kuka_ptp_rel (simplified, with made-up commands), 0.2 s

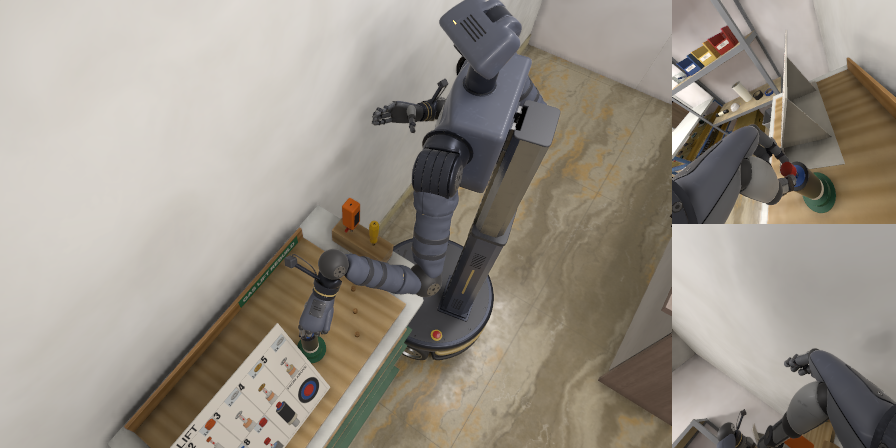R joints -42 11 -3 132 123 -48 -16, 266 -57 306, -5 96 28, 99 1 15, 96, tips 15 -12 123, 21 106 124, 4 106 125, -13 107 122, -28 104 102. L joints -12 20 51 126 -3 -103 52, 257 601 202, 13 4 -99, 9 -100 -2, 6, tips 15 -33 124, 16 -64 125, 7 -45 63, -10 -43 56, -22 -42 51. Torso joints 853. Camera -21 972 1500, 22 -46 -86, -92 -40 -2

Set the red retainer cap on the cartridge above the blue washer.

R: PTP_REL {A1 0.11, A2 0.01, A3 -0.08, A4 -0.03, A5 -0.09, A6 0.10, A7 0.08}
L: PTP_REL {A1 -0.19, A2 -0.74, A3 -0.51, A4 -0.78, A5 -0.52, A6 1.42, A7 0.35}
L: GRIP(0.0)
